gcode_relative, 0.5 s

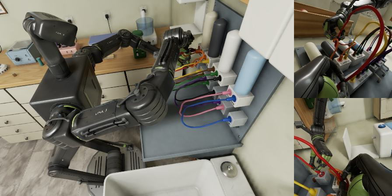R 577 124 264, 62 13 -77, 1 98 17, 0, tips 17 35 107, 19 51 108, 7 45 63, -10 44 56, -22 43 51. L 610 184 128, 58 -76 -31, 0 37 -93, 0, tips 18 -36 107, 19 -51 108, 6 -46 63, -10 -43 56, -22 -42 50. Base. Camera 329 -544 676, 2 70 -72, 99 -12 -9

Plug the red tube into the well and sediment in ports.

T1 G91 G1 X-0.5 Y-0.2 Z0.2
T2 G91 G1 X10.3 Y1.0 Z1.2
T2 M100 (thumb) 0.0 -1.0 -0.6
